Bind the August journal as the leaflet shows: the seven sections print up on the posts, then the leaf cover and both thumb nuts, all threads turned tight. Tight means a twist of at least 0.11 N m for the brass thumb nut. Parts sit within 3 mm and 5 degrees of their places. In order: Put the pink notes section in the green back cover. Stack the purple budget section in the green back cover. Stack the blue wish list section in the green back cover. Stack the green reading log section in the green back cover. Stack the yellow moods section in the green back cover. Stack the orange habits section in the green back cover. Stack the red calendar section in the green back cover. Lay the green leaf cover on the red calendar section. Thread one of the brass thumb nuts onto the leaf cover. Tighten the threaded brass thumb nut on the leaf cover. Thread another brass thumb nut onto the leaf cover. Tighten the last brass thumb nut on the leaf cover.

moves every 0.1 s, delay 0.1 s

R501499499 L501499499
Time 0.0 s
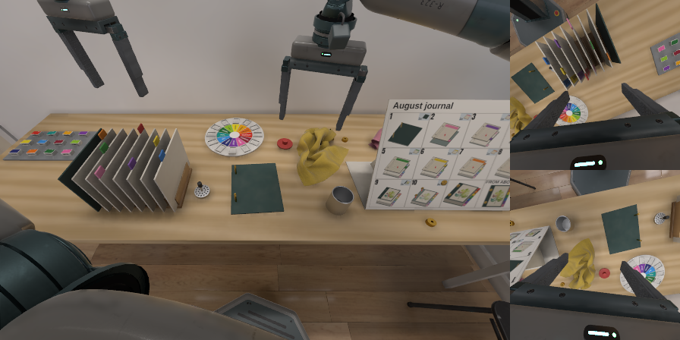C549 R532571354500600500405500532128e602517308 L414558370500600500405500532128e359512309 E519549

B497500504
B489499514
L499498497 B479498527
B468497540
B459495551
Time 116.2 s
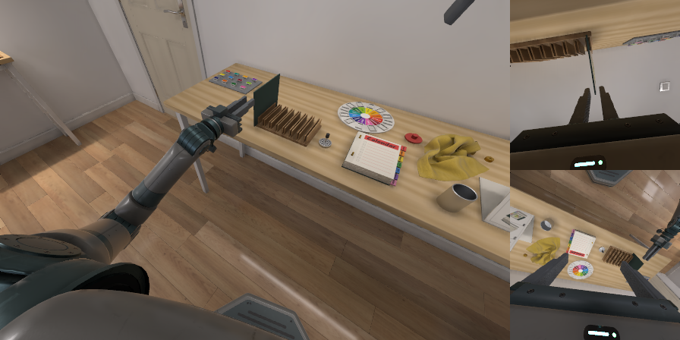C549 R585519335492594532406482529128e640501262 L494589414557500582418500557022e399630309 E519549

hold
L505498506
L511498513
L516497521
L518498524
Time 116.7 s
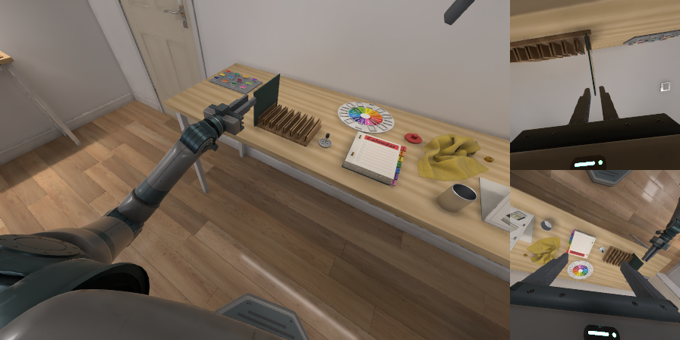C549 R585519335492594532406482529128e640501262 L496589417556500583417500556022e401630311 E519549

L517497523
L515497519
L510498512
hold
hold
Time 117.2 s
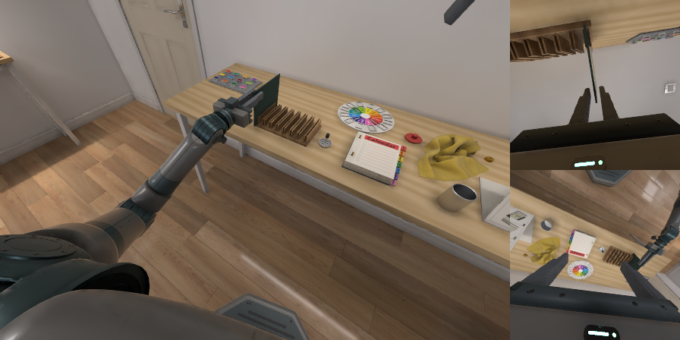C549 R585519335492594532406482529128e640500262 L502588425557500583417500557022e408628318 E519549

hold
L500499499500500500478
hold
hold
hold
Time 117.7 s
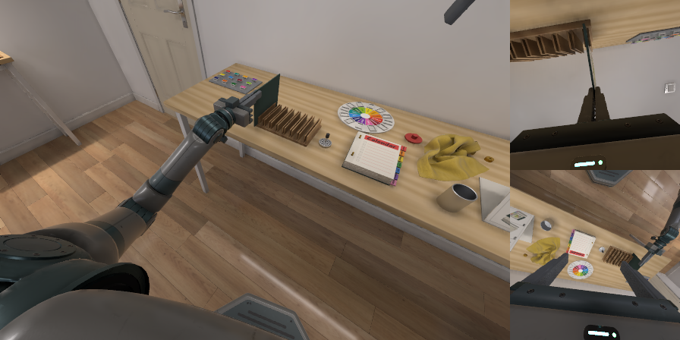C549 R585519335492594532406482529128e640500262 L502588425556500583417500556003e409628318 E519549

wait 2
L499485498
L498471497500501500500
L497453495
L497446492501501501500
L506448483503501504500
L517458474505502508500
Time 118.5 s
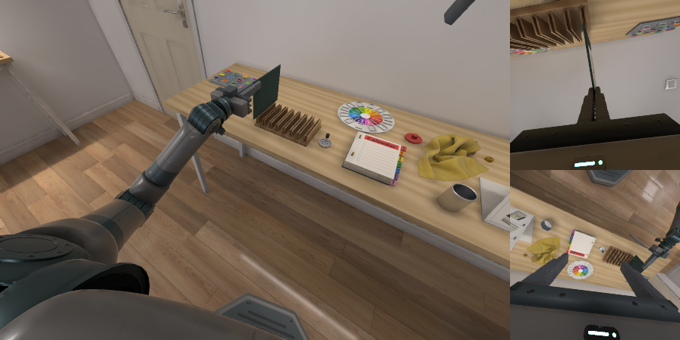C549 R585519335492594532406482529128e640500262 L501576424557500582418500557003e408623324 E519549

L532477463508503514500
L543493457510503518500
L551505453511504520500
L554510451511504521500
L554512451511504521500e531499512
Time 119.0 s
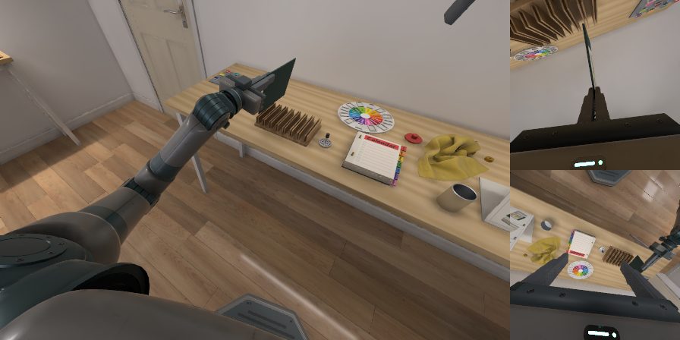C549 R585519335492595532406482529128e640500262 L514568410559503581422478558003e413619331 E519549

L554512450512504522500e535498512
L554512450511504522500e538497513
L554512450511505522500
L554512451511505522500
L554512451511505522500
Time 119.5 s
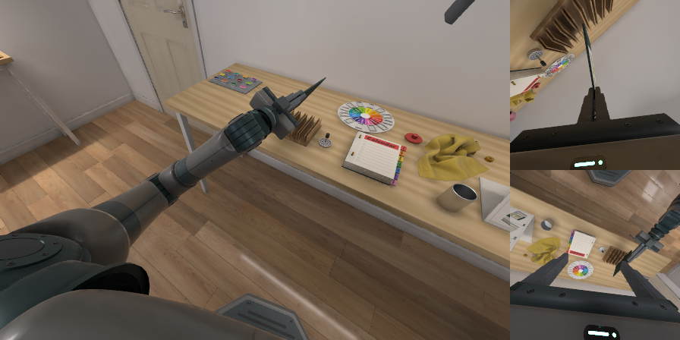C549 R585518335492595532406482529128e640500262 L536573390561510579436447556003e428618335 E519549

L553512451511504521500
L553512451511504522500
L553512451512504522500
L553512451512504522500e560486504
L553513451511504522500
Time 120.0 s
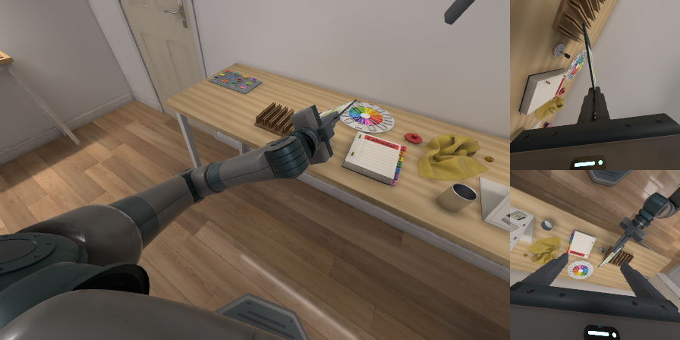C549 R585519335492594532406482529128e640500262 L558579371561516577460422548003e450616338 E519549

L553512452511504522500
L553513453511504521500
L554514455512504520500
L556517463514503518500e556484487
L557521473516501514500e549486486
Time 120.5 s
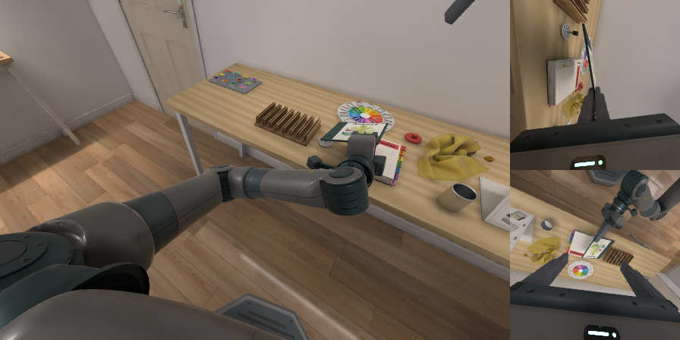C549 R585518335491594532406482529128e640500262 L580585352559522578488407536003e476610336 E519549

L554527494518498506500e535494485
L548531512519496498500e522503485
L537534522516497494500
L526536522513498493500
L514535514508499495500
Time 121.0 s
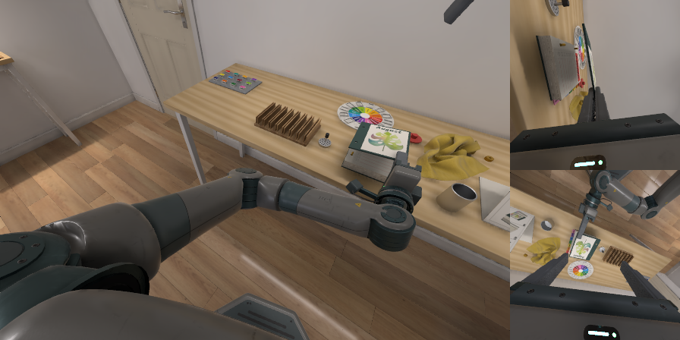C549 R585518335491594532406482529128e639500262 L602596350554508583496401512003e491608330 E519549

L506532507
L501522502
L499512501
hold
hold
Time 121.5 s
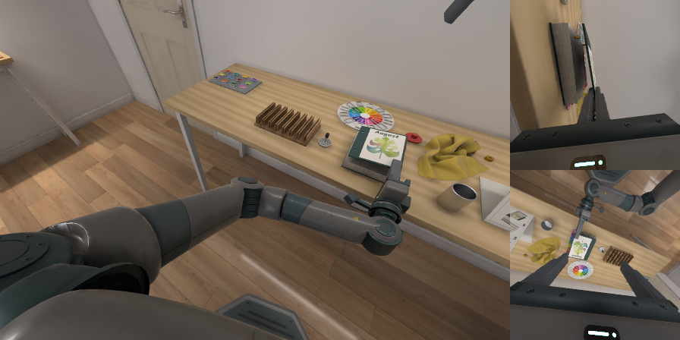C549 R585518335491594532406482529128e640500262 L606607353554500584491401505003e490613326 E519549

hold
hold
L499499500
L499501502500499500500
L499502503
L499504502500499499500
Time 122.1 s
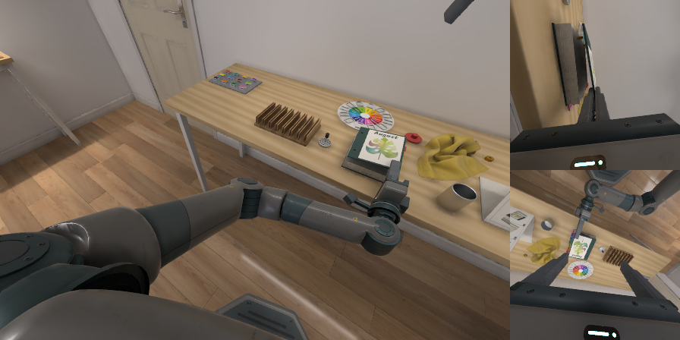C549 R585518335491594532406482529128e640500262 L606608354554500584491401506003e490613326 E519549

L499504501
L500503500
L500502500
hold
L500500501
